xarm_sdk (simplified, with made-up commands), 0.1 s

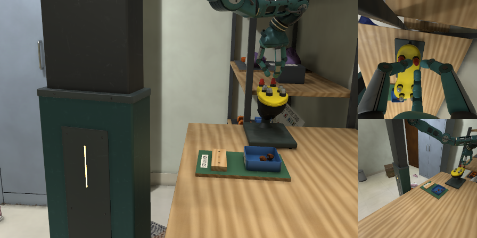R 486 -367 1034, 8 -7 -99, -18 -98 6, 19, tips 0 -21 153, 14 8 152, -14 8 152. Base. Camera -880 -432 1207, 93 28 -25, 29 -96 1
arm.set_servo_cartesian([486.5, -367.3, 1034.0, 176.8, -5.1, -10.1])
arm.set_gripper_position(111)
arm.move_thumb(0.0, -21.0, 152.6)
arm.move_index(14.2, 8.2, 152.3)
arm.move_middle(-14.4, 8.3, 152.2)
base.move(0.0, 0.0, 0.0)

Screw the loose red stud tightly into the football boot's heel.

arm.set_servo_cartesian([486.5, -367.4, 1020.9, 176.8, -5.1, -8.1])
arm.set_gripper_position(112)
arm.move_thumb(0.0, -17.6, 151.8)
arm.move_index(15.8, 9.0, 152.2)
arm.move_middle(-16.1, 9.1, 152.0)
base.move(0.1, 0.0, 0.0)
